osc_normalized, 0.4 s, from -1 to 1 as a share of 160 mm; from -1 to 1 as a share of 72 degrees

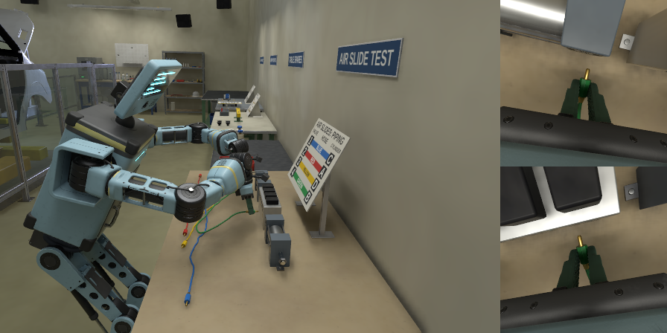R 598 -53 65, 22 1 -98, -1 -100 -1, 14. L 593 191 58, 20 1 -98, -1 -100 -1, 14. Base. Camera 507 -1296 634, 6 95 -30, 100 -6 3

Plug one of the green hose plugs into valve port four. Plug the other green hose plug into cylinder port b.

[0.046, -0.077, -0.044, 0.000, 0.000, 0.004, 1.00, 0.074, 0.061, -0.016, 0.002, -0.009, 0.001, 1.00, 0.000, 0.000, 0.000]
